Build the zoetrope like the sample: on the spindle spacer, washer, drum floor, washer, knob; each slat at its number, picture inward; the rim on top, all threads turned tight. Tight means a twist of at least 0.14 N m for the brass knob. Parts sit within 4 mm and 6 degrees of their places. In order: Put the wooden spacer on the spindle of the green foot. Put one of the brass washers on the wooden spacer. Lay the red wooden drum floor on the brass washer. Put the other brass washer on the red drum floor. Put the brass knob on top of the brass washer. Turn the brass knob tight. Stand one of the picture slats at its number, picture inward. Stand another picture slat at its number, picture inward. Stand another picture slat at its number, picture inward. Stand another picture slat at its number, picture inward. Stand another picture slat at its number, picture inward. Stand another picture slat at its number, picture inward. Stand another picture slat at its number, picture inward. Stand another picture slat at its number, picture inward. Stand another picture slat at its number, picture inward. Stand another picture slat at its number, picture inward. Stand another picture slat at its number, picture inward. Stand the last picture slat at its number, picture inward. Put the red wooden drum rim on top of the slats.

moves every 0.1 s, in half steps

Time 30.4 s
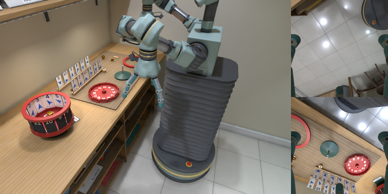C538 R503603547500600500468500405142t500418647i571541647m429541647e534562611 L507605391500600500533500595142t500582647i571459647m429459647e485564458

B525530578
B526531580
B527531581
B527531582
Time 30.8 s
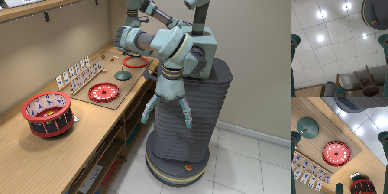C538 R483603514500600500491500400142t500418647i571541647m429541647e498562585 L525605364500600500509500600142t500582647i571459647m429459647e488564424

B527531582
B526531580
B526530577
B525528573
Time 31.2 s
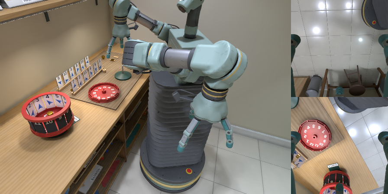C538 R473603478500600500515500401142t500418647i571541647m429541647e470562550 L549605343500600500485500599142t500582647i571459647m429459647e499564392

B523526569
B521525564
B519522558
B517519550
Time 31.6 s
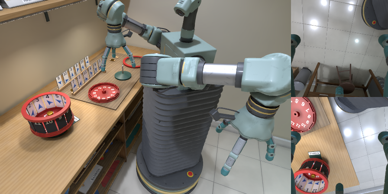C538 R470603449500600500533500406142t500418647i571541647m429541647e454562518 L571605330500600500467500594142t500582647i571459647m429459647e513564368

B515516543
B512513535
B509510526
B506506517
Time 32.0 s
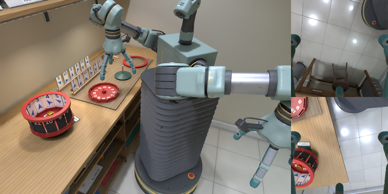C538 R471603434500600500542500409142t500418647i571541647m429541647e447562499 L583605325500600500458500591142t500582647i571459647m429459647e522564356

B503503509
hold
hold
hold
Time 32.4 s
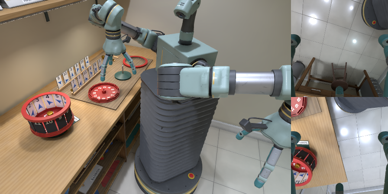C538 R472602434500600500543500410142t500418647i571541647m429541647e447562496 L584605326500600500457500590142t500582647i571459647m429459647e524564355

hold
hold
hold
hold
